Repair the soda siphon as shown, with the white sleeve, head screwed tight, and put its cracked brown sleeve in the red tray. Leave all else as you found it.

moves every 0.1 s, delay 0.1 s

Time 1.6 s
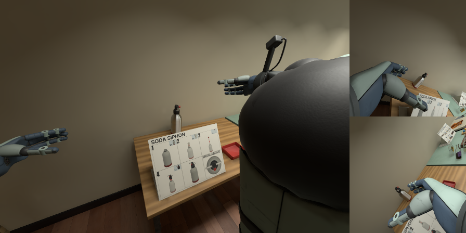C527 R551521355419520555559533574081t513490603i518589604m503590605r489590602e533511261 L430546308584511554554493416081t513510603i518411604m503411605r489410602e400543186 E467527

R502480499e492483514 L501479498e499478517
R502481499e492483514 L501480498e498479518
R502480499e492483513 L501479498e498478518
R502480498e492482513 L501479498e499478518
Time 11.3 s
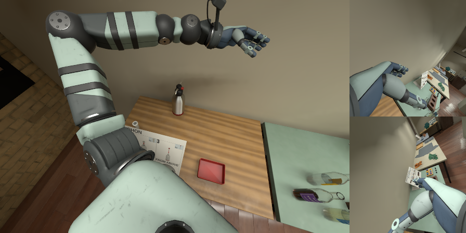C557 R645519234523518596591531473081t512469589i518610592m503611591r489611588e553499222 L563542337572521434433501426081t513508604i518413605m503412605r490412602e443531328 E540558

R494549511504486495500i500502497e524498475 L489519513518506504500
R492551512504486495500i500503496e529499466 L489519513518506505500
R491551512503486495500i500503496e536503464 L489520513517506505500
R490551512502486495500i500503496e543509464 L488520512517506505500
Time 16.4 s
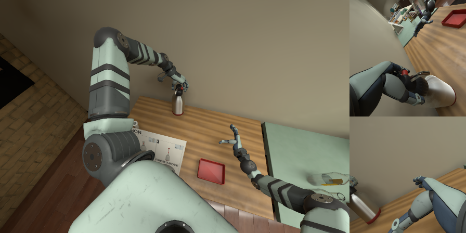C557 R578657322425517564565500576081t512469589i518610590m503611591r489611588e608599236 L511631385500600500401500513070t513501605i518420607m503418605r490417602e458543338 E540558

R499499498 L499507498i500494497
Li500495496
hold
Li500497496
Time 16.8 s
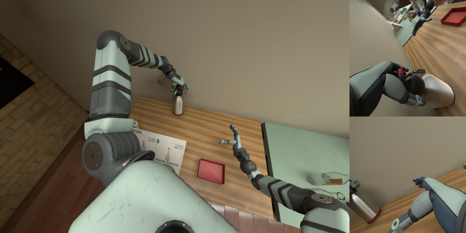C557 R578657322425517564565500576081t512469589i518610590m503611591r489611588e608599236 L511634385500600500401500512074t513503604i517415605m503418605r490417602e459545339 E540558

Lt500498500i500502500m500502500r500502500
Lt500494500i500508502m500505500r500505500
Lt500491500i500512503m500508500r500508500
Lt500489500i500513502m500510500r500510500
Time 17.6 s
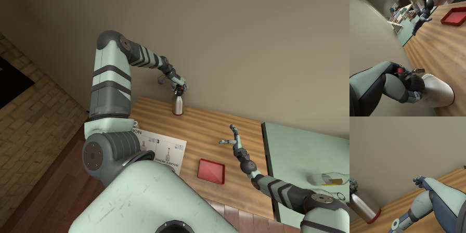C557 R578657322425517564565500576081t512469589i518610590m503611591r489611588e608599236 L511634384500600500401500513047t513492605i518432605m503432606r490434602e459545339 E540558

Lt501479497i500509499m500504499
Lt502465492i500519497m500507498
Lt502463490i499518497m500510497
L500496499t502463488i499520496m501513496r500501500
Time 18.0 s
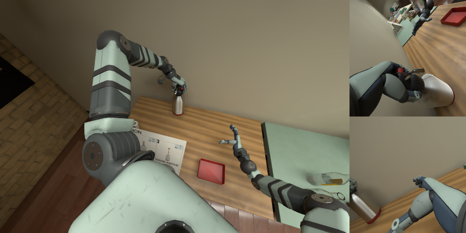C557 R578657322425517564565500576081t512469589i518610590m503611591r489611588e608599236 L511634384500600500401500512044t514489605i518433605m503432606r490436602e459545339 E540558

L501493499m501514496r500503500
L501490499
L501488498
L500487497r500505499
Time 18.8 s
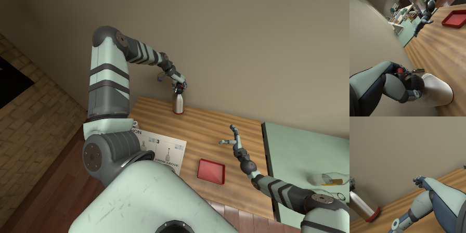C557 R578657321425517564565500576081t512469589i518610590m503611591r489611588e608599236 L511629384500600500401500513044t514489605i518433605m503432605r489438602e458542337 E540558

L500496498
hold
hold
L500495497
L500495497
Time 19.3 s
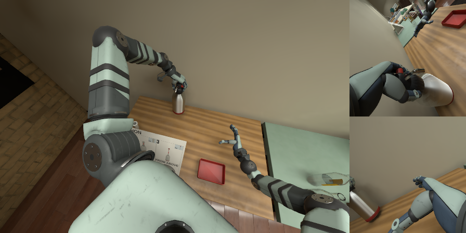C557 R578657321425517564565500576081t512469589i518610590m503611591r489611588e608599236 L511629384500600500401500513044t514489605i518433605m503432605r489438602e458542337 E540558

L500495497
hold
hold
L506495492
L511495486
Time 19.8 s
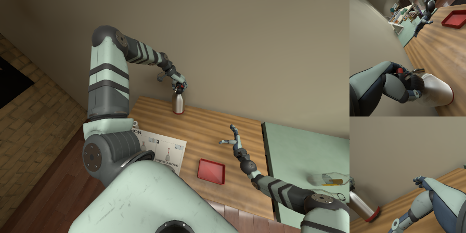C557 R578657321425517564565500576081t512469589i518610590m503611591r489611588e608599236 L511629384500600500401500513044t514489605i518433605m503432605r489438602e458541337 E540558

L517495481
L521496476
L525495473t501464489r501504499
L527495471e511493498
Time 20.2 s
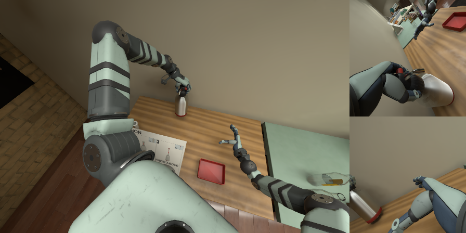C557 R578657321425517564565500576081t512469589i518610590m503611591r489611588e608599236 L517629377500600500401500512044t514489605i518433605m503432605r489438602e461538336 E540558

L528496470
L528496470
L527495470
L528495470
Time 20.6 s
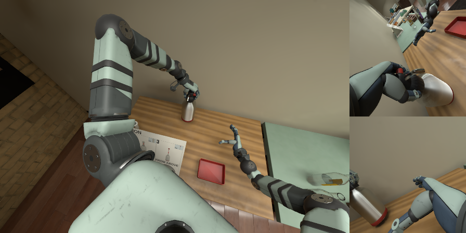C557 R578657321425517564565500576081t512469589i518610590m503611591r489611588e608599236 L529629366500600500401500513044t513489605i518433605m503432605r490438602e466534334 E540558

L528495470
L527495470
L527496471
L527496471
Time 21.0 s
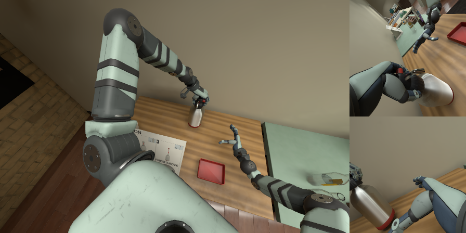C557 R578657321425517564565500576081t512469589i518610590m503611591r489611588e608599236 L541629354500600500401500513044t513489605i518433605m503432605r490438602e473531332 E540558

L527496470
L527496470
L527496471
L525496474
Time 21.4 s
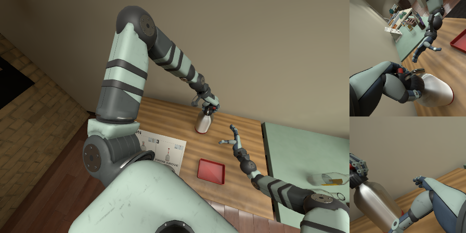C557 R578657321425517564565500576081t512469589i518610590m503611591r489611588e607599236 L553628342500600500401500513044t513489605i518433605m503432605r490438602e482530329 E540558

L520499479e517504497
L514502484t500464488
L506505491
L501506496
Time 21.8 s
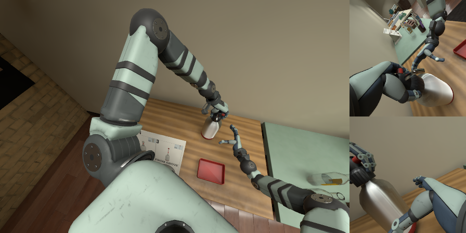C557 R578657322425517564565500576081t512469589i518610590m503611591r489611588e607599236 L562630334499600500401500513044t513489605i518433605m503432605r490438602e489531328 E540558

L499506499
L499503499
L499500499
hold
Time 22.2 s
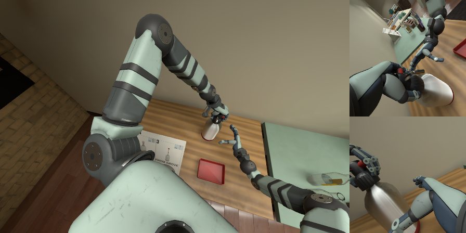C557 R578657321425517564565500576081t512469589i518610590m503611591r489611588e607599236 L563633333500600500401500513044t512489604i518434605m503432605r490438602e491533328 E540558

hold
hold
hold
L499498500
L498498500
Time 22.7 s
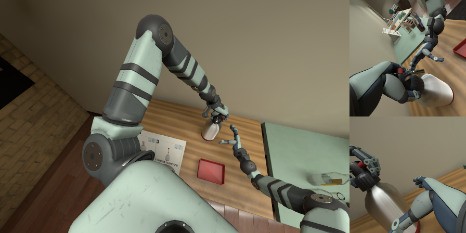C557 R578657322425517564565500576081t512469589i518610590m503611591r489611588e607599236 L563634333500600500401500513044t512489604i518434605m503432605r490438602e491533329 E540558

L498499500
L498499500
hold
Lt503464488
R497500502t500502502i500497503m500498502r500498502
R488502509t500505504i500494505m500495504r500495504
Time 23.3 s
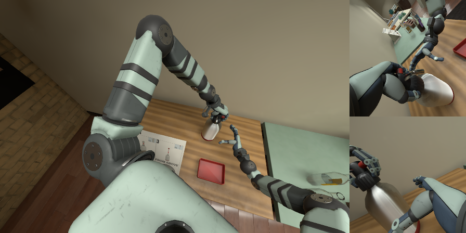C557 R578658322425517564565500576081t512469589i518610590m503611591r489611588e607599236 L563634334500600500401500513044t512489604i518433605m503432605r490438602e491534329 E540558

R479505516m500495504r500495504
R475506520t500503503m500496504r500496503
R476505520t500502502m500498502
R481504515i500499500
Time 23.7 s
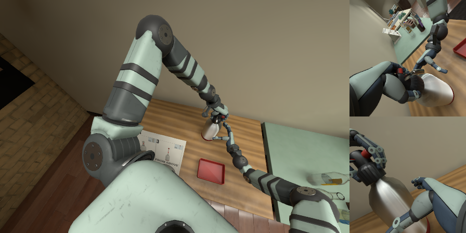C557 R569660329425517564565500576081t512473594i518604595m503605596r489606592e603603241 L563634334500600500401500513044t513489604i518433605m503432605r490438602e491534329 E540558

R487502510t500500499i500497501m500498500
R494501504t500506503i500494503m500496501
Rt500501501i500501500m501500500
Rm500501500
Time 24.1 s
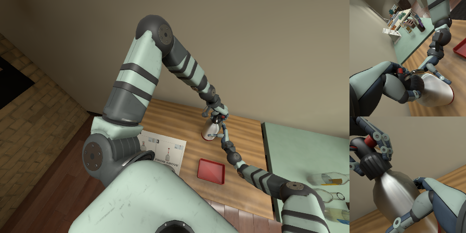C557 R565661333425517564565500576081t513476595i517600597m503602597r489605593e598605244 L563634334500600500401500513044t513489604i518433605m503432605r490438602e491534329 E540558

Rt500498499
Rt500499500i500497502m500498502r500498502
R499499499t500504503i500493505m500495504r500495504
Rt500507504i500490506m500491505r500491506
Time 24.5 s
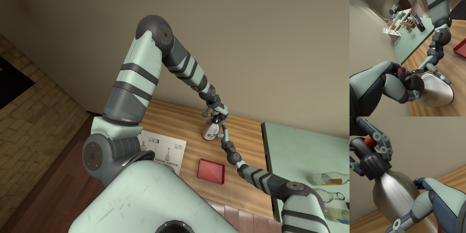C557 R565661333425517564565500576081t513476595i518602597m503603597r489604594e598605244 L563634334500600500401500513044t513489604i518433605m503432605r490438602e491534329 E540558

Rt500510505i500489506m500490506r500490506
Rt500509505i500489505m500489505r500489506
Ri500489504m500489504r500489504
Rt500505502i500498500m500500499r500495502
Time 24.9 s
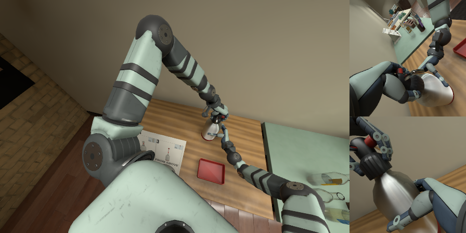C557 R565661333425517564565500576081t512484601i518590603m504591604r489592601e598605244 L563634334500600500401500513044t513489604i518433605m503432605r490438602e491534329 E540558

Rt501499498i500499500m500503499
Rt502500499i500498501m500500499 L499498499500498500500
R499500499t502506502i500491504m500493502r500496500 L499498499500494500500
Rt500509503r500492500 L499499499501490500500
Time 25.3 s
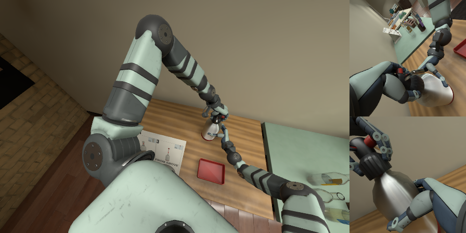C557 R565661333425517564565500576081t513485600i518590603m504590604r489589602e598605244 L563634333500600500401500511044t513489604i518433605m503432605r490438602e491533329 E540558

Rt500510503i500490503m500494502 L500498499501484500500
R497501498t499511503i499489503m500496501r500498500 L500498500500480500500
Rt499511502i499488503r500497501 L500498500500476500500t507463489i498518496r500505499
R497502498t499512502i499488503m500495500 L500498501501475500500
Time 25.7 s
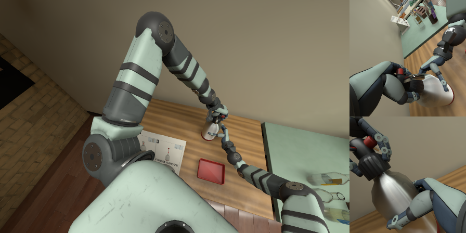C557 R565661333425517564565500576081t514487602i518589604m504587605r489586602e598605244 L563634333500600500401500487043t507489604i519435605m504432605r490436602e492532328 E540558

Rt498513502i499487503 L500498500501478500500t511463489r500505499
Rt498514502m500494500 L500498500500482500500
Rt497515503i499486503 L500498500500490500500
hold
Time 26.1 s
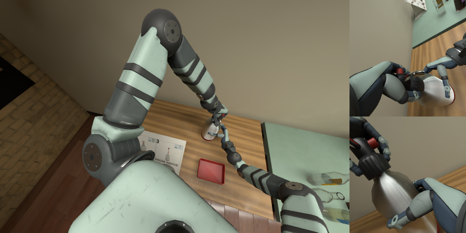C557 R565661333425517564565499576081t514487602i518588604m504587605r489586602e598606245 L563634334500600500409500459044t513490604i517434605m504433605r490438602e496530324 E540558

Rt498518503i499486503m500493501r500496501
Rt498520503
Rt498521503i499486503 L499497499
Rt498522503i499485503
L499497499
Rt497524503i499483503m500492500r500495501
Lt502462488
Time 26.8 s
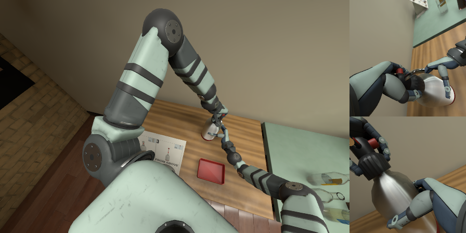C557 R565661333425517564565500576081t514487602i518587605m504586605r490586602e598606244 L563634334500600500409500458044t515490604i517434605m503433605r490439602e497529323 E540558

Rt497526503i499482503m500491500
Rt498528503i499481503m500491501
hold
Rt498530503i499480503m500490501r501495501 L499499499500500500500t501466491i499517497m501511497
Rt498531503r501494501 L499500499t500484498i500508499m501505499r500501500
Rt498532502i499479503 L499500499500499500500t501500500i501500500m500500501r500499500
Rt498533502i499478503m500489500r500494501 L498500500t501500500i500499500m500499500
Rt497534502i499477504m500488501 Lt501500500r500499500
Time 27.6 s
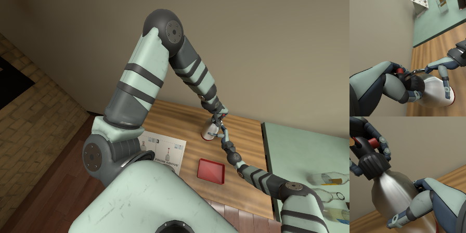C557 R565662333425517564565500576081t514488602i518587605m504587605r490586602e598606244 L563634334500600500409500458047t514492605i518433605m503432606r489438602e497530324 E540558

Rt497529502i499479503m500489500 Lt501500500i499499500m500499499r500499500
Rt497524503i499481504m500491501r500494501 Lt500501500i500498500m500498500r500498500
Rt497529502i499477504m500489501 L499494498502500495500t500505499i500494500m500494500r500493500
Rt497532502i499475504m500487501r500493501 L500485496505500488500t499507500i500490500m500492500r500489500
L501480495508500484500t499507500i500489500m500490500r500487500
